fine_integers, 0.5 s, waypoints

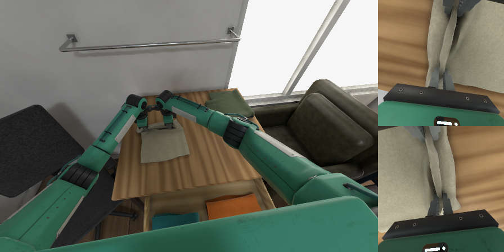R 716 19 825, 10 0 -99, 99 4 10, 10. L 713 150 824, 11 -1 -99, -99 -3 -11, 11. Base. Head -9 49. Camera 134 -11 1475, 65 -10 -75, -15 -99 0
71644,1893,82467,21293,22064,1156,1039,71328,14992,82371,-21980,21425,-1253,1078,0,0,0,-1487,8507

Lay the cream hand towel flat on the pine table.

71471,1705,86235,21208,22107,1102,519,71144,14978,86142,-22063,21302,-1215,534,-29,67,0,-1473,8493
